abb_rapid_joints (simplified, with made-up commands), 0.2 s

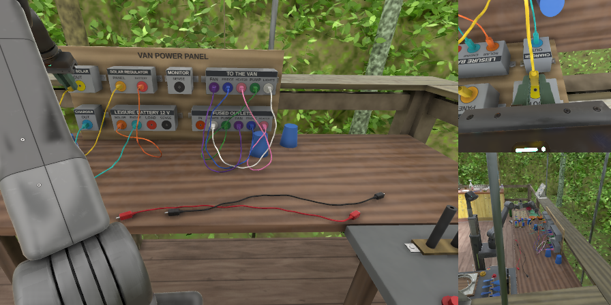R joints -36 48 45 -22 63 44, 734 330 259, 54 -2 -84, 3 100 0, 13. Torso joints 380. Base. Camera -136 -151 443, 89 -7 -46, -7 -100 2
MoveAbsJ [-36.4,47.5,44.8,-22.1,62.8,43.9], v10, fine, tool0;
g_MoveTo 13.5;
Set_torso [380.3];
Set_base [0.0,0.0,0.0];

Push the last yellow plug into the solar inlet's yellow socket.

g_MoveTo 0.4;
Set_base [0.2,0.0,0.0];
